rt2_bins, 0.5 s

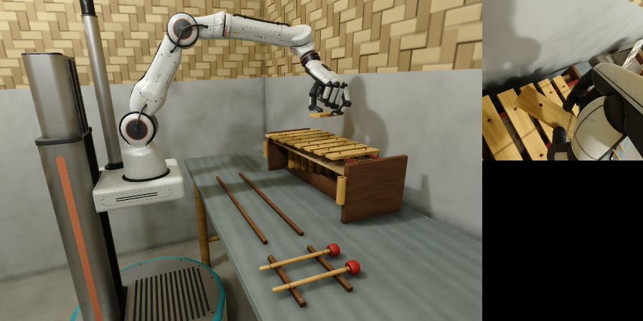R 708 -170 288, -9 5 -99, 47 -88 -9, 19, tips 24 39 155, 24 94 156, 9 64 89, -14 61 80, -31 59 72. Base. Camera 111 -1031 434, 28 91 -29, 95 -31 -4

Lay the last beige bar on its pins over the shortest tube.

0 132 36 102 123 120 68 249 128 128 128 128 128 128 128 128 128 128 128 128 128 128 128 128 128 128
